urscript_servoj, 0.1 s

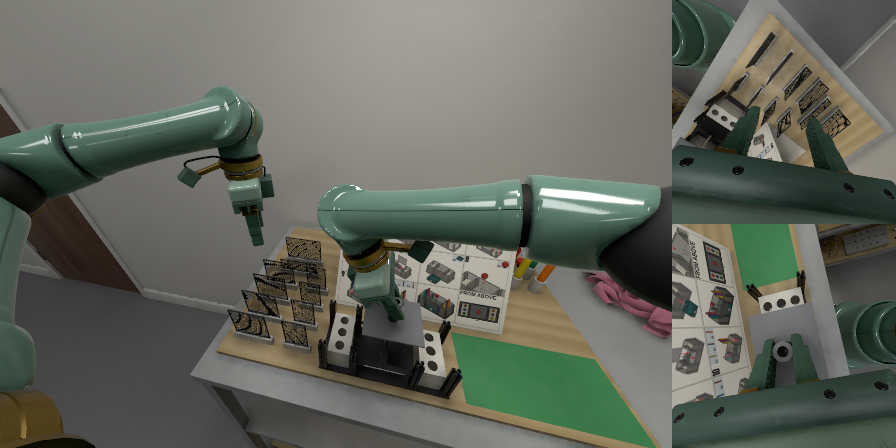R joints 114 -12 -107 77 148 -126 28, 426 33 197, 9 -46 -88, -98 -18 0, 19. L joints 123 64 -101 109 147 -122 35, 432 332 280, -1 0 -100, 77 63 -1, 56. Torso joints 334. Base. Camera 149 35 549, 76 33 -56, 39 -92 0
servoj([1.9824, -0.2177, -1.8746, 1.3489, 2.5777, -2.1926, 0.4953]) # right
rq_move(211) # right
servoj([2.1547, 1.1257, -1.7711, 1.8994, 2.5689, -2.1261, 0.6191]) # left
rq_move(125) # left
set_torso([0.334])
set_base([0.000, 0.000, 0.0000])

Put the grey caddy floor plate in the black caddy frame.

servoj([1.9762, -0.2225, -1.8753, 1.3410, 2.5735, -2.1927, 0.4921]) # right
rq_move(255) # right
set_base([0.000, 0.000, -0.0002])
